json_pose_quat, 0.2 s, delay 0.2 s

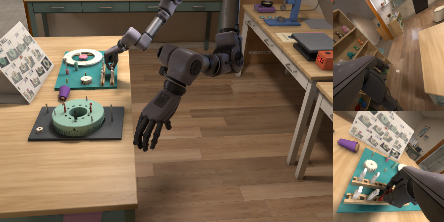R 138 -412 76, 4 -3 -100, 46 -89 5, 0, tips 15 39 124, 21 55 125, 5 44 67, -12 41 60, -27 38 54. L 592 425 327, 0 0 -100, -100 0 0, 96, tips 15 12 123, 26 -105 124, 5 -106 125, -16 -106 122, -40 -102 103. Base. Camera 1149 1031 947, -59 -59 -55, -72 69 3
{"right": {"position": [0.138, -0.412, 0.076], "rotation": [0.020, 0.971, 0.237, 0.015], "gripper": 0.000, "thumb": [0.015, 0.039, 0.124], "index": [0.021, 0.055, 0.125], "middle": [0.005, 0.044, 0.067], "ring": [-0.012, 0.041, 0.060], "little": [-0.027, 0.038, 0.054]}, "left": {"position": [0.592, 0.425, 0.327], "rotation": [0.000, -0.707, 0.707, 0.000], "gripper": 0.096, "thumb": [0.015, 0.012, 0.123], "index": [0.026, -0.105, 0.124], "middle": [0.005, -0.106, 0.125], "ring": [-0.016, -0.106, 0.122], "little": [-0.040, -0.102, 0.103]}, "base": [0.000, 0.000, 0.000]}

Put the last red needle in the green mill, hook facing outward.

{"right": {"position": [0.143, -0.410, 0.138], "rotation": [0.019, 0.968, 0.249, 0.015], "thumb": [0.016, 0.044, 0.123], "index": [0.021, 0.051, 0.124], "ring": [-0.011, 0.041, 0.060], "little": [-0.027, 0.039, 0.054]}, "left": {"position": [0.592, 0.424, 0.327]}}
